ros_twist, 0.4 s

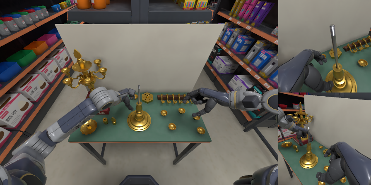R 383 -213 291, -6 53 -85, 90 39 18, 32, tips 15 14 124, 15 79 125, 6 44 74, -10 40 66, -21 39 59. L 491 38 182, 3 -39 -92, -100 0 -3, 58, tips 15 -11 124, 24 -84 126, 6 -84 125, -10 -40 66, -22 -39 59. Base. Head 0 47. Camera 112 -1 673, 68 0 -73, 0 -100 0

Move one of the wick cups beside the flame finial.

right_twist: {linear: {x: 0.000, y: 0.001, z: 0.000}, angular: {x: 0.00, y: 0.00, z: 0.00}}
right_gripper: {position: 0.032}
right_thumb: {thumb_x: 0.000, thumb_y: 0.000, thumb_z: 0.000}
right_index: {index_x: 0.000, index_y: 0.000, index_z: 0.000}
right_middle: {middle_x: 0.000, middle_y: 0.000, middle_z: 0.000}
right_ring: {ring_x: 0.000, ring_y: 0.000, ring_z: 0.000}
right_little: {little_x: 0.000, little_y: 0.000, little_z: 0.000}
left_twist: {linear: {x: 0.105, y: 0.008, z: 0.009}, angular: {x: 0.29, y: 0.13, z: -0.13}}
left_gripper: {position: 0.058}
left_thumb: {thumb_x: 0.000, thumb_y: 0.000, thumb_z: 0.000}
left_index: {index_x: 0.000, index_y: 0.000, index_z: 0.000}
left_middle: {middle_x: 0.000, middle_y: 0.000, middle_z: 0.000}
left_ring: {ring_x: 0.000, ring_y: 0.000, ring_z: 0.000}
left_little: {little_x: 0.000, little_y: 0.000, little_z: 0.000}
cmd_vel: {linear: {x: 0.000, y: 0.000}, angular: {z: 0.000}}
head: {pan: 0.00, tilt: 0.00}
